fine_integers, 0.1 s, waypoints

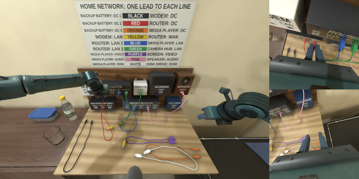R 424 -343 217, 50 0 -87, 0 -100 0, 30. L 609 205 205, 50 1 -87, 2 -100 0, 10. Base. Head 0 34. Camera 118 0 590, 83 0 -56, 0 -100 0
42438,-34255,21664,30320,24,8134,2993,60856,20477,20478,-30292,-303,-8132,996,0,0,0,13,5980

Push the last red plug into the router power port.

42451,-34239,21682,30320,25,8132,2993,60857,20469,20483,-30293,-307,-8131,0,23,-7,0,13,5902
